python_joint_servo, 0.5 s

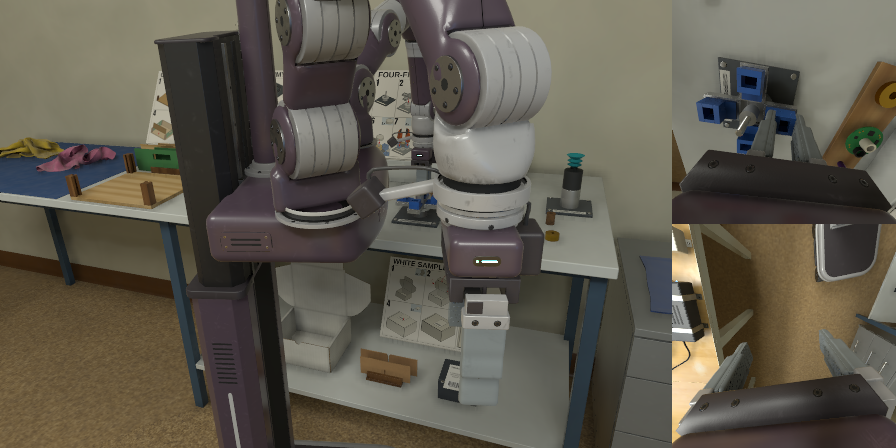R joints 60 20 3 114 0 44 -60, 237 -499 281, 0 0 -100, 0 100 0, 94. L joints 62 50 7 110 0 13 -78, 235 513 69, 0 0 -100, 28 96 0, 25. Torso joints 769. Base. Camera 181 -876 557, -13 91 -39, 99 12 -5
right.servo_j([1.054, 0.341, 0.050, 1.987, 0.000, 0.766, -1.054])
right.gripper.move(0.094)
left.servo_j([1.077, 0.877, 0.127, 1.916, -0.007, 0.221, -1.359])
left.gripper.move(0.025)
torso.move(0.769)
base.move(0.000, 0.000, 0.000)

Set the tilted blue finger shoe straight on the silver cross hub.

left.servo_j([1.077, 0.887, 0.132, 1.909, -0.008, 0.211, -1.358])
left.gripper.move(0.000)
